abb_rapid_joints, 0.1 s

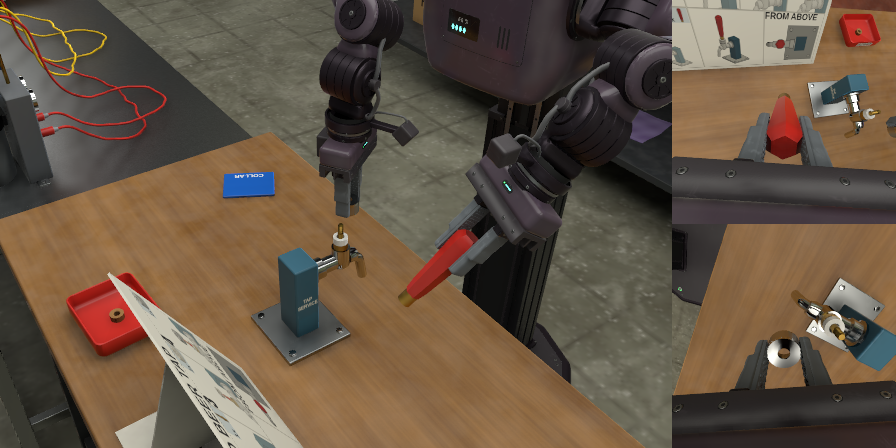R joints 125 4 -126 99 -53 30 -108, 453 8 172, 0 0 -100, 93 37 0, 31. L joints 131 75 -123 114 -53 11 112, 537 259 266, 47 -39 -79, -42 -89 19, 30. Torso joints 743. Base. Camera 1106 616 812, -57 -55 -61, -70 71 0
T_ROB_R: MoveAbsJ [125.2,3.9,-125.6,98.8,-52.6,29.9,-107.8], vmax, fine, tool0;
T_ROB_R: g_MoveTo 31.4;
T_ROB_L: MoveAbsJ [130.8,74.9,-123.3,114.1,-53.1,11.4,112.2], vmax, fine, tool0;
T_ROB_L: g_MoveTo 29.6;
Set_torso [743.1];
Set_base [0.0,0.0,0.0];

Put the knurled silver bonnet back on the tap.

T_ROB_R: MoveAbsJ [129.5,-1.3,-127.8,90.5,-51.0,39.0,-126.1], vmax, fine, tool0;
T_ROB_R: g_MoveTo 0.0;
T_ROB_L: MoveAbsJ [130.9,74.9,-123.3,114.1,-53.1,11.4,112.2], vmax, fine, tool0;
T_ROB_L: g_MoveTo 0.0;
